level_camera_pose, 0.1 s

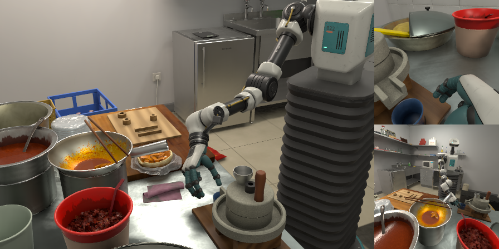R 58 651 968, 46 77 -45, -70 0 -72, 69, tips 15 5 125, 23 88 126, 7 89 126, -10 40 66, -21 39 60. Base. Camera 719, -1 41 91, 100 1 0
R515663492546577455430500428069t500500500i500500500m500500500r500500500l500500500 B500500500

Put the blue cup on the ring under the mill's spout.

R513657501546577455430500428080t500494500i500506500m500506500
